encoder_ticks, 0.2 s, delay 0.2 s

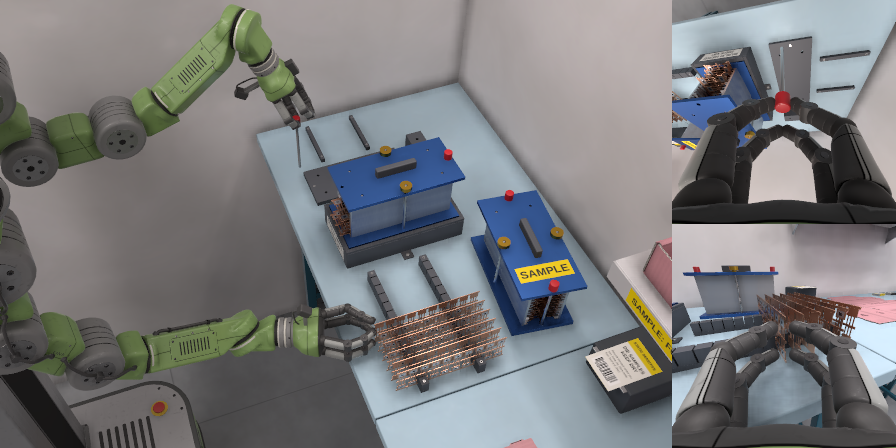R joints -10 -11 29 49 45 44 28, 638 -226 44, 94 -34 1, -34 -94 1, 11, tips 19 -14 147, 18 14 147, -18 14 146, -18 -14 147. L joints 4 9 67 49 142 125 35, 654 211 251, 41 -7 -91, 17 99 0, 12, tips 19 12 146, 18 -16 146, -18 -6 146, -18 4 146. Torso joints 780. Base. Camera 354 -950 1278, 20 62 -76, 94 -33 -3
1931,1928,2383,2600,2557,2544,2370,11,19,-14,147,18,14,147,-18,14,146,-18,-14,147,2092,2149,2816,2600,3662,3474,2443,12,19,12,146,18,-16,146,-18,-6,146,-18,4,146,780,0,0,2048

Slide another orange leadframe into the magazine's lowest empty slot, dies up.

1936,1952,2375,2585,2555,2539,2375,11,19,-13,147,18,13,147,-18,13,146,-18,-14,147,2092,2148,2817,2601,3661,3475,2442,0,19,-1,140,15,3,138,-18,12,136,-18,-15,136,780,0,0,2048
